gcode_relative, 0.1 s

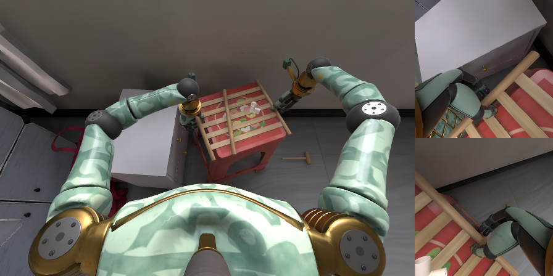R 471 -263 431, -21 61 -76, 26 -72 -64, 26, tips 13 20 104, 17 58 105, 3 59 105. L 414 32 432, 19 -54 -82, 27 -77 57, 26, tips 13 -20 104, 18 -58 105, 3 -59 105. Head 0 66. Camera 115 -1 965, 40 0 -92, 0 -100 0

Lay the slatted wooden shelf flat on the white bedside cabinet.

T1 G91 G1 X0.0 Y0.0 Z0.0 A0.0 B0.0 C0.0 S18.4
T1 M100 (thumb) 0.1 1.4 0.0
T1 M100 (index) 0.0 -1.5 0.6
T1 M100 (middle) 0.0 -2.2 0.0
T2 G91 G1 X0.0 Y0.0 Z0.0 A0.0 B0.0 C0.0 S17.8
T2 M100 (thumb) 0.1 -1.2 0.1
T2 M100 (index) 0.0 1.5 0.6
T2 M100 (middle) 0.0 1.7 0.0
